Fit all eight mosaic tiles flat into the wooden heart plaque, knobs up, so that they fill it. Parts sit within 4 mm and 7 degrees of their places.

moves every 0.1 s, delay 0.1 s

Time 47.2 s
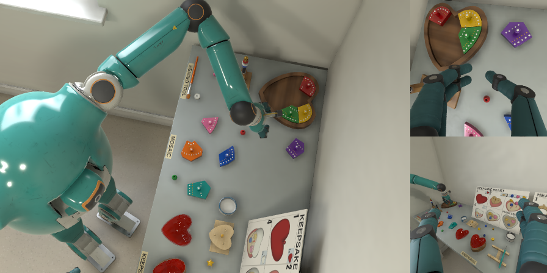C569 R435804261592506538538501407126t500425646i512574647m488574647e327852241 L549876404540587529508528404022t500520645i512481647m488481646e494796450

L456500458503490496500
L456501459503490496500
L456503458504490496500
L456505458504490496500e524518441
L457505458504490496500e519507432
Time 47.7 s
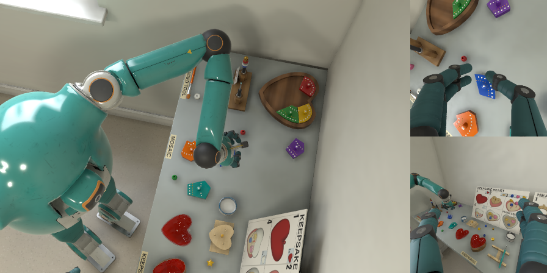C569 R435804261592506538538501407126t500425646i512574647m488574647e327852240 L525876380541581541527532409022t500520645i512481647m488481646e508804430

L457505458504490496500e512495423
L456506458504490497500e504488417
L457505459504491497500e493483417
L458505460504491497500e483482418
L461504462504491497500e474481425
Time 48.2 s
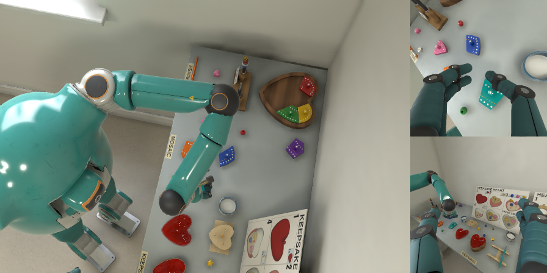C569 R435804261592506538538501407126t500425646i512574647m488574647e327852240 L502879357539574554545536418022t500520645i512481647m488481646e513801388

L465505467503492498500e473490439
L471504472502494498500e477497456
L478504479502495499500e481500467
L486501486501497499500e485497478
L494501494500499500500e493498491
